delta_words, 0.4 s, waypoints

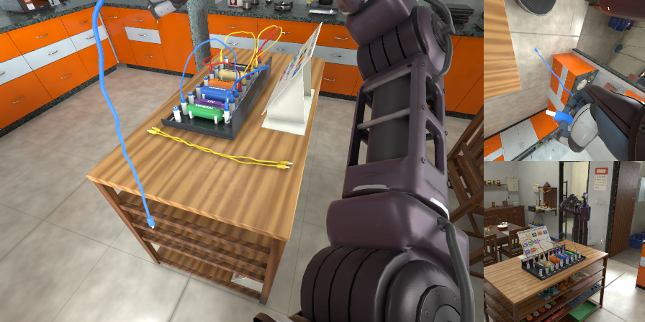R -130 66 405, -75 34 57, -34 54 -77, 2, tips 12 28 90, 15 48 92, 6 38 53, -9 36 47, -18 35 43. Base. Head -41 46. Camera 609, 0 72 70, 100 0 0

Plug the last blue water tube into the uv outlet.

R right 1 up 3 away 2 tipaway 0 close 2t506519489i504480486m500500500r500500500l500500500 B500500500 E500500
